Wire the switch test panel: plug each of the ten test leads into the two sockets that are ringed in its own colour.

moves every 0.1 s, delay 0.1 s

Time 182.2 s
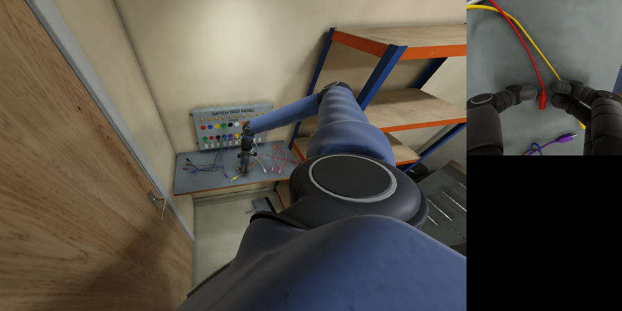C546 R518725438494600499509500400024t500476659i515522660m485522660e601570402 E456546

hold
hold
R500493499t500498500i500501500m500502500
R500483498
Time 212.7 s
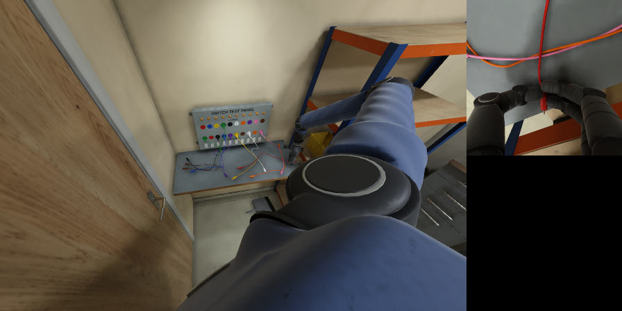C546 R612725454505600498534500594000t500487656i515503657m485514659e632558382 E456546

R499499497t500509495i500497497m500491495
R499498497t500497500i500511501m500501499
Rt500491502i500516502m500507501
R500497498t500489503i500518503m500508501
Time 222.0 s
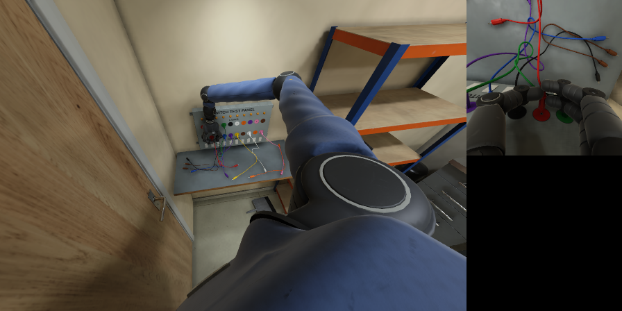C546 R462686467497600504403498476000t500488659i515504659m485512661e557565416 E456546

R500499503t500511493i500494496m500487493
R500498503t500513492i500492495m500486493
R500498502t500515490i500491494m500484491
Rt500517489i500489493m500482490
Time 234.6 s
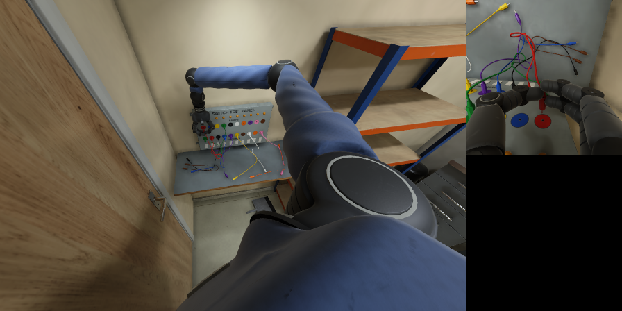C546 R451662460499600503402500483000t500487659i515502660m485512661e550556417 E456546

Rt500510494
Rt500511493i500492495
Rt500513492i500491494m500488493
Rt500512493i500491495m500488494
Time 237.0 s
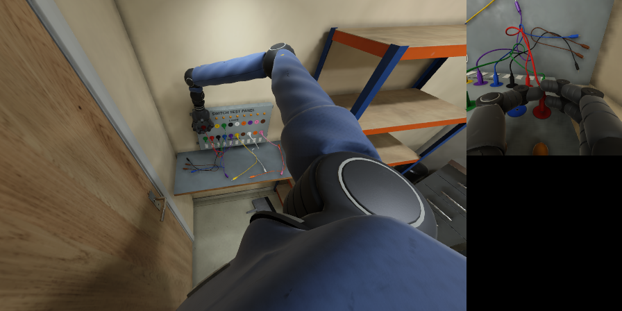C546 R450663467499600505402500480000t500487659i515502660m485512660e544542417 E456546

R501498500
R500498502
R499498504
R499498505
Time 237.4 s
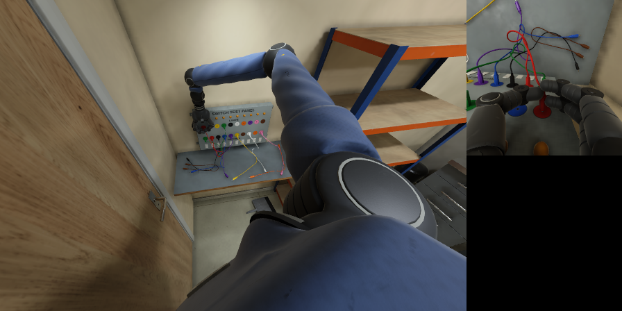C546 R450662468499600504402500480000t500487659i515502660m485512660e544543418 E456546

R499498506
R499498508
R499498508
R499498509
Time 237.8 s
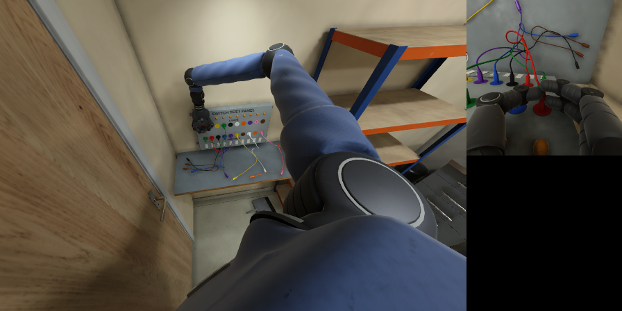C546 R449662470499600504402500480000t500487659i515502660m485512660e542543418 E456546

R499498511
R498499513
R498498513
R498497513
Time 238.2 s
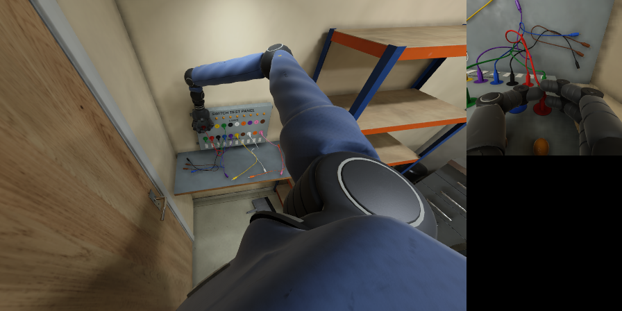C546 R449662471499600505402500480000t500487659i515502660m485512661e541543420 E456546

R498497513
hold
R498496513
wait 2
R499497509t500518487i500487490m500483490
R500498505t500508493i500499495m500492494
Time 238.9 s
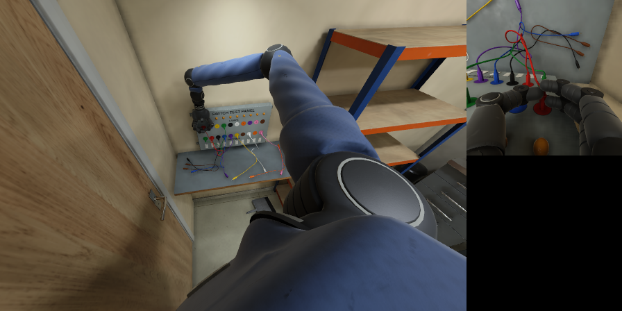C546 R449662471499600505402500480000t500487659i515502660m485512661e541544420 E456546

R500498503t500496498i500513499m500504498
R501498501t500490501i500519501m500509500
R501497500t500488501i500520501m500510500
R501496494t500490502m500509501
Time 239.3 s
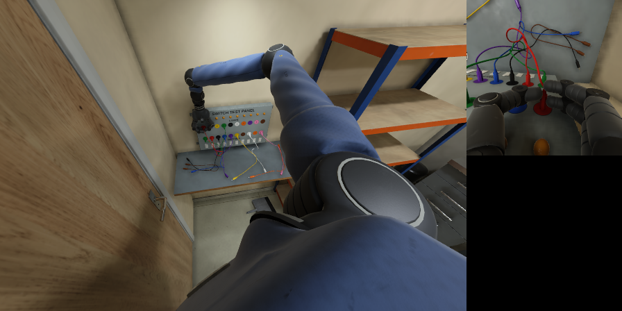C546 R449663470499600505402500480007t500484657i515511659m485516659e543543418 E456546

R501488487t500496500i500505500m500504500
R501482481500498500500t500501500i500500501m500501500
R497482470500494500500t500502500m500499500e506492499
R490488459500487500500e502492499
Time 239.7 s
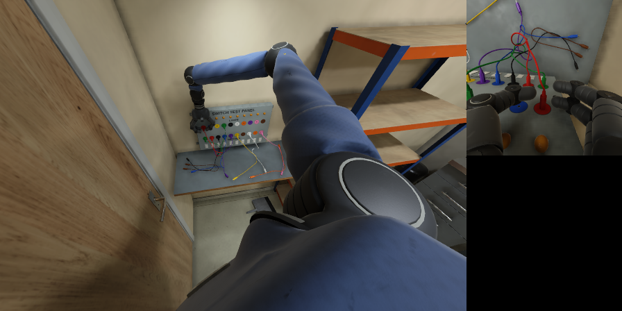C546 R450659466499600505402500479025t500475659i515523660m485523660e546541417 E456546

R482501454500476500500i500499500m500499500e494498500
R476514454500466500500m500499500e486503501
R476527458499460500500e481507501
R479534465499457500500
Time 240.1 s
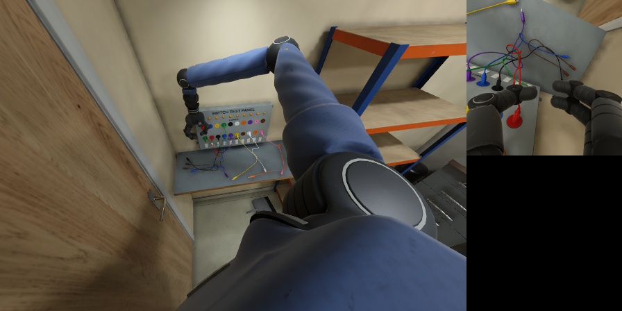C546 R442659448497600505415500447023t500477659i515522660m485522660e544538418 E456546

R485540474500456501500
R490544481500456502500
R494549487500457502500e482518501
R494552489500457501500e477517501
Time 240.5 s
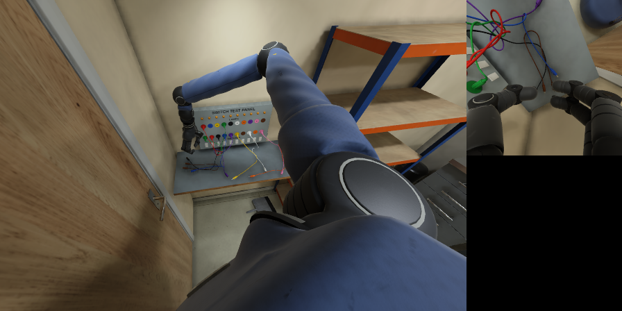C546 R436676436495600502465500406022t500477659i515522660m485522660e537543418 E456546

R494553490500461501500e475522500
R495554490500466501500e476526498
R496545494500477502500
R498538496500487502500
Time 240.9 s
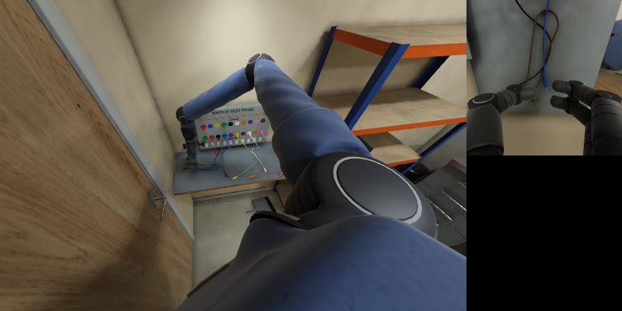C546 R432704431495600498529499404022t500477659i515522660m485522660e524555417 E456546

R500530497501495501500
R500519498
R500510499
R500503499
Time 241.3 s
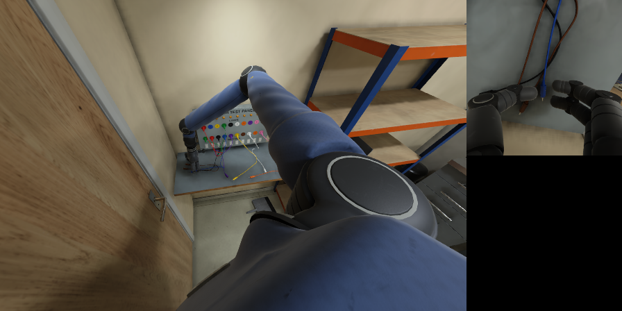C546 R432716431494600498536500407022t500477659i515522660m485522660e522561416 E456546

R500500498500500500500
hold
hold
hold
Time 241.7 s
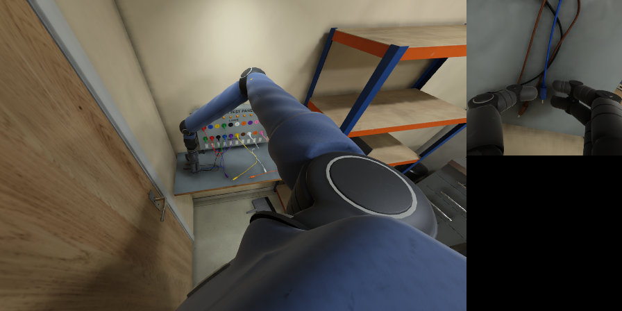C546 R432717431494600498536500407022t500477659i515522660m485522660e521562416 E456546

R492502496500501500500
R485507494500502500500
R487515494
R495519497
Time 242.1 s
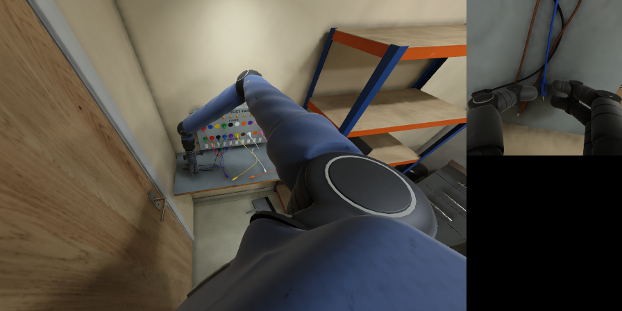C546 R428720429494600497534499406022t500477659i515522660m485522660e518564416 E456546

R506513501
R513503503
R512499502
R507499501t500499501
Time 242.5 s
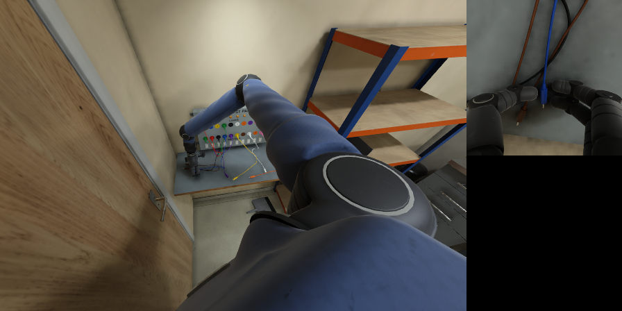C546 R431725430494600498534500406022t500478658i515522660m485522660e519567415 E456546

hold
hold
Rt500498501
hold
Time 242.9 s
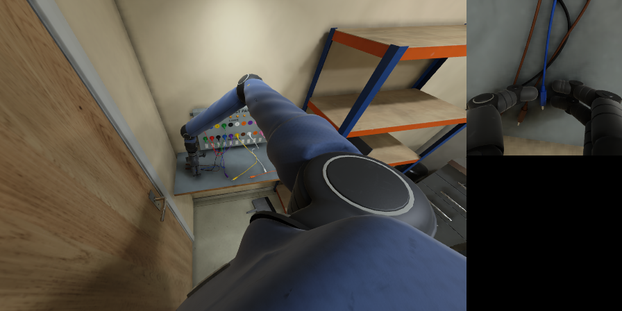C546 R432725431494600498534500406022t500478658i515522660m485522660e519567415 E456546

hold
R503500501500499500500t500498502
R506500503500497500500t500502501i500495499m500496500
R506500502t500503501i500495500m500495500
R503501500t500503501i500495500
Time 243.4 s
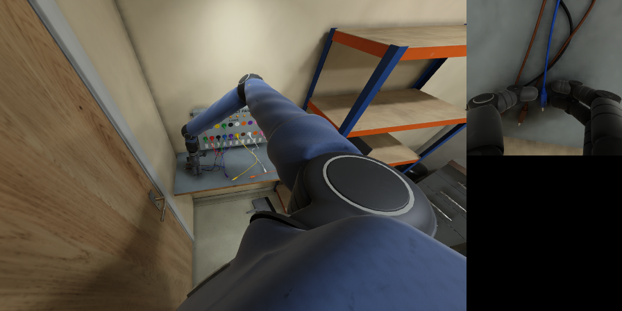C546 R433725432494600498537500407019t500479658i515520660m485520660e520567416 E456546

Rt500503501i500495500m500495500
Ri500495500m500495500
Rt500497501i500495500m500495500
Ri500495500m500495500
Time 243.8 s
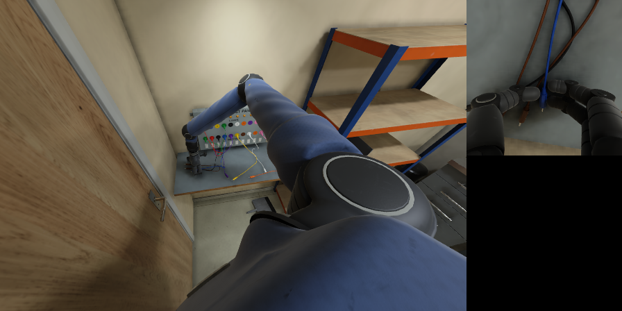C546 R433725432494600498537500407010t500481658i515513660m485514660e520567416 E456546

Ri500495500m500495500
Ri500495500m500495500
Ri500495500m500501500
Ri500495500
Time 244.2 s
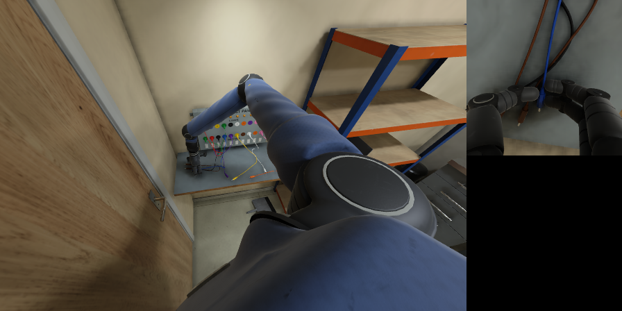C546 R433725432494600498537500407007t500480657i515508660m485510661e520567416 E456546

Ri500495500
Rt500501502i500500499m500499500
Rt500508498i500496497m500492497
Rt500515493i500490493m500486493
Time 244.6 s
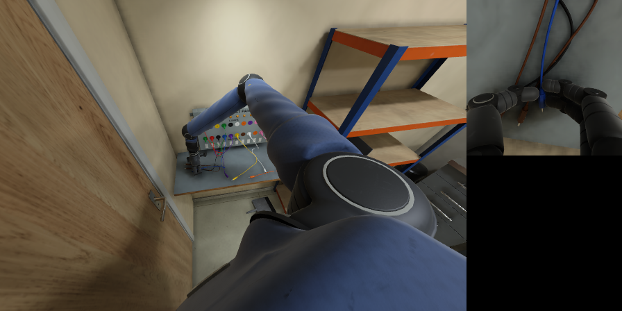C546 R433725432494600498537500407006t500481657i515506660m485512660e520567416 E456546

Rt500520489i500484490m500482489
Rm500482490
Rt500518490
Rt500518490
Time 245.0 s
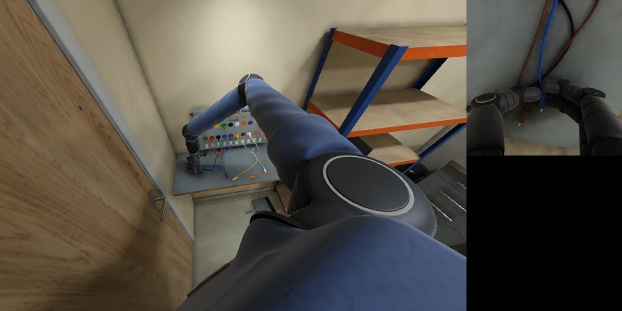C546 R433725432494600498537500407001t500484656i515503658m485511660e520567415 E456546

R501495497i500486491m500482490
R503488494t500519490
R508481487500498500500t500517490i500487492m500482490e508488503
R515476476500495500500t500514493i500489494m500484492e516483504
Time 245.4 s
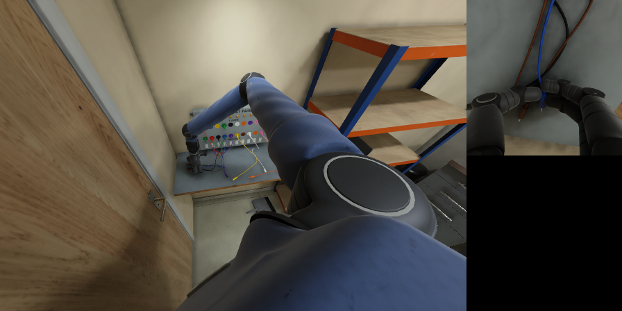C546 R434722430494600498537500407000t500484657i515503659m485511661e522566416 E456546

R523480467500487500500i500490494m500485492e528491503
R527490460500475500500t500516491i500488492m500483491e535509501
R524502464500473500500t500518489i500486490m500481489e528518499
R518513473499480500500t500520488i500484489m500480488e511515499
